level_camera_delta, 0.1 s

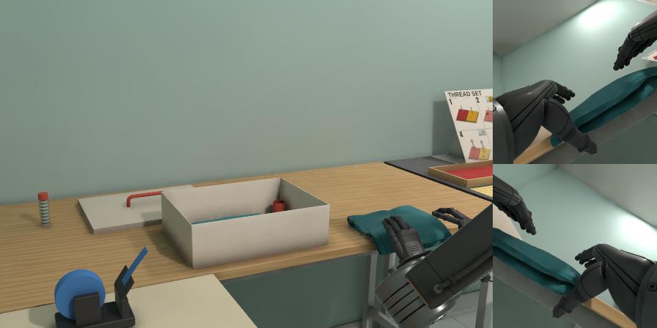R 480 487 1212, -60 33 73, -14 -94 31, 81, tips 12 -11 103, 18 89 104, 4 90 105, -11 90 102, -24 88 86. L 365 487 1162, -13 33 94, 14 94 -31, 81, tips 12 11 103, 17 -88 105, 4 -90 106, -11 -90 102, -23 -88 86. Base. Camera 492, 0 25 97, 100 0 0

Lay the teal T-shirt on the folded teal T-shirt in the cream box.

R491498520500500500499t500501501i500499500l500500500 L491499520500500500499t501500500i500499500l500500500 B500500500
